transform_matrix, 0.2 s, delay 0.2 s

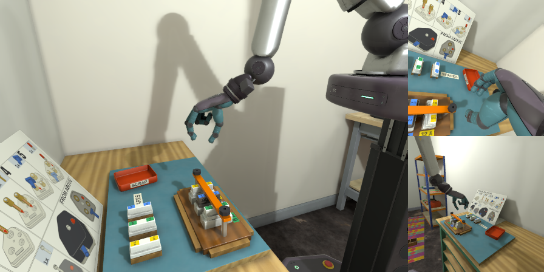R 522 -45 971, 17 -3 -98, 96 -21 17, 36, tips 15 21 124, 24 72 125, 6 72 125, -10 40 66, -21 40 59. Camera 566 554 1180, -8 -94 -33, -100 8 -1
matrix: 0.215 0.961 0.173 0.522 0.977 -0.213 -0.030 -0.045 0.008 0.175 -0.985 0.971; gripper: 0.036; thumb: 0.015 0.021 0.124; index: 0.024 0.072 0.125; middle: 0.006 0.072 0.125; ring: -0.010 0.040 0.066; little: -0.021 0.040 0.059

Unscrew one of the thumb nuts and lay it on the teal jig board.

matrix: 0.256 0.967 0.003 0.539 0.967 -0.256 -0.002 -0.041 -0.001 0.003 -1.000 0.914
